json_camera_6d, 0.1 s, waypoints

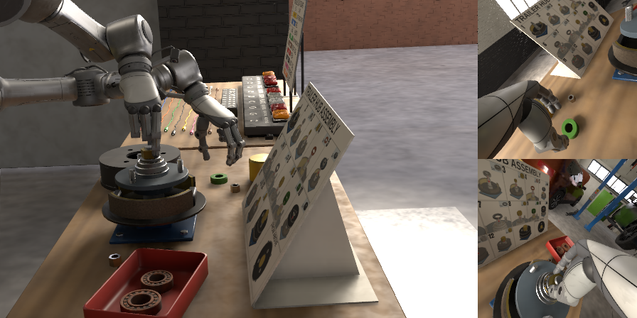R -167 -22 1159, 5 95 30, 22 28 -93, 12, tips 15 31 133, 19 70 135, 7 49 68, -11 47 60. L -49 -5 1426, 4 95 30, -87 -11 48, 54, tips 13 -16 134, 25 -86 136, 6 -86 136, -11 -43 72. Base. Camera 487, -4 -95 -30
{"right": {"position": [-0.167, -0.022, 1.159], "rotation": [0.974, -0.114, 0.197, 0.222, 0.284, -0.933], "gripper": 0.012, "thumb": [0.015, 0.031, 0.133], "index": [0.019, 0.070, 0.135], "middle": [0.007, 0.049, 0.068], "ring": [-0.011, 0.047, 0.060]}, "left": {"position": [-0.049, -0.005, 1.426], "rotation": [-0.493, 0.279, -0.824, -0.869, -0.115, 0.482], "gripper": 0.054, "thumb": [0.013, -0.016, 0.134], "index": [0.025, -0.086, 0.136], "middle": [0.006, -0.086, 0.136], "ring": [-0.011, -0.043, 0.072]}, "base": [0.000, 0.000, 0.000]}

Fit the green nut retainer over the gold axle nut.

{"right": {"position": [-0.173, -0.023, 1.157], "rotation": [0.975, -0.104, 0.196, 0.218, 0.286, -0.933], "gripper": 0.012, "thumb": [0.016, 0.032, 0.133], "index": [0.018, 0.070, 0.135], "middle": [0.007, 0.049, 0.068], "ring": [-0.011, 0.047, 0.060]}, "left": {"position": [-0.048, 0.019, 1.433], "rotation": [-0.506, 0.275, -0.817, -0.861, -0.113, 0.496], "gripper": 0.054, "thumb": [0.013, -0.017, 0.134], "index": [0.025, -0.084, 0.136], "middle": [0.006, -0.085, 0.135], "ring": [-0.010, -0.043, 0.071]}, "base": [0.000, 0.001, -0.001]}
